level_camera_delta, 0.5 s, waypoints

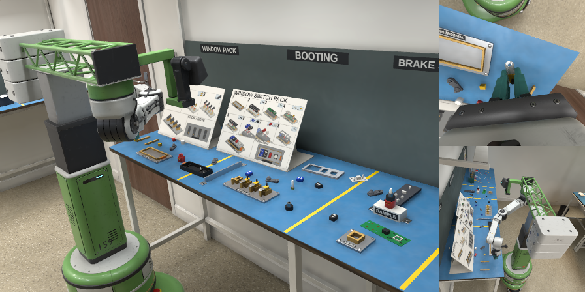R -492 664 1910, 0 100 1, -93 0 38, 15. Base. Camera 1581, -4 37 93, 100 10 0

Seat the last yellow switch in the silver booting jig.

R591461410499501500485
